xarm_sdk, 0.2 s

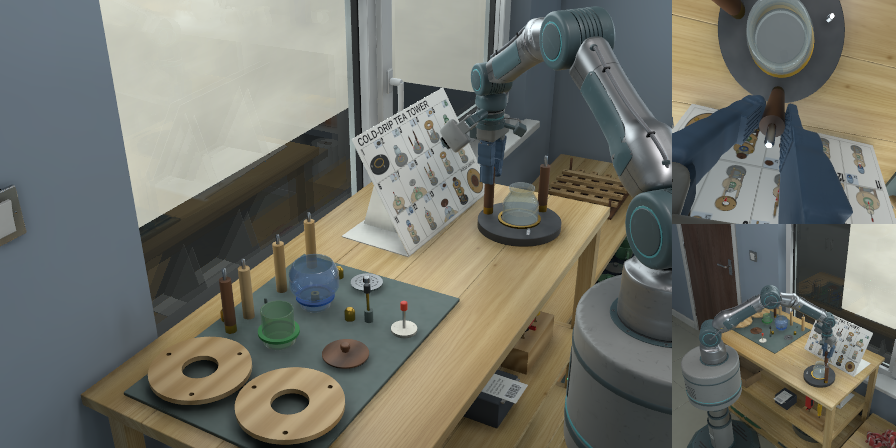R 560 -437 125, 0 0 -100, 5 100 0, 23. Base. Camera -190 1222 946, 52 -72 -46, -82 -57 -4
arm.set_servo_cartesian([559.9, -436.6, 125.4, -179.9, -0.3, 177.2])
arm.set_gripper_position(214)
base.move(0.0, 0.0, 0.0)

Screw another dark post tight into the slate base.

arm.set_servo_cartesian([565.2, -439.3, 125.7, -180.1, 0.2, 147.2])
arm.set_gripper_position(0)
